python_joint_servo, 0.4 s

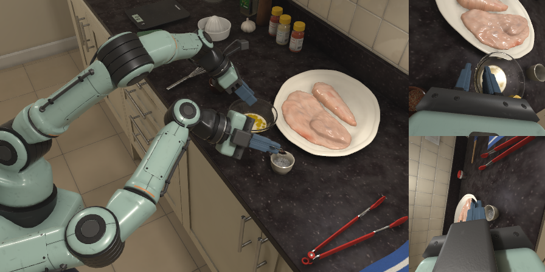R joints -24 93 83 59 25 -75 -57, 531 324 1046, 88 24 -42, -18 -65 -74, 1. L joints 0 43 -77 88 90 56 99, 435 580 970, 65 13 -75, 36 -92 16, 29. Torso joints 340. Camera 551 -339 1722, -19 68 -70, 96 26 0
right.servo_j([-0.418, 1.622, 1.456, 1.032, 0.429, -1.309, -0.993])
right.gripper.move(0.001)
left.servo_j([-0.007, 0.743, -1.349, 1.543, 1.577, 0.974, 1.729])
left.gripper.move(0.029)
torso.move(0.340)

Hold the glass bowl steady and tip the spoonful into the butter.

right.servo_j([-0.422, 1.622, 1.455, 1.025, 0.431, -1.304, -0.997])
right.gripper.move(0.000)
left.servo_j([-0.005, 0.745, -1.349, 1.539, 1.573, 0.975, 1.735])
